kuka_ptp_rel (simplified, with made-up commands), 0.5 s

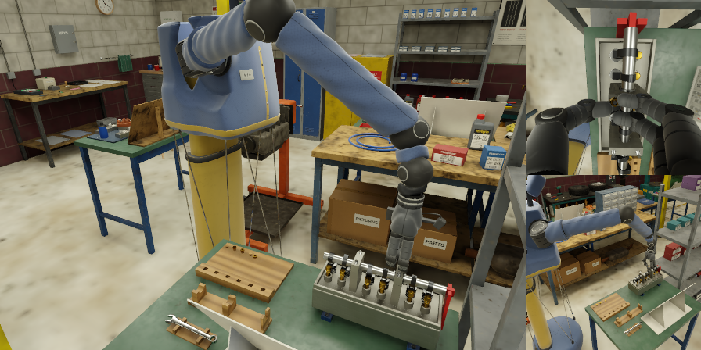R joints 108 23 -148 76 -43 26 -132, 926 -309 176, 0 0 -100, 16 -99 0, 3, tips 0 -13 159, 15 15 161, -15 9 160. Torso joints 888. Camera 1124 -1098 763, -59 70 -41, 77 64 -2

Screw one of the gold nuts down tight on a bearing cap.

PTP_REL {A1 -0.86, A2 1.40, A3 2.97, A4 0.04, A5 -2.51, A6 -1.77, A7 9.77}
GRIP(0.0)
SET_thumb({thumb_x 0.0, thumb_y 7.5, thumb_z -5.1})
SET_index({index_x 0.0, index_y -9.4, index_z -4.0})
SET_middle({middle_x 0.0, middle_y -3.3, middle_z -4.1})
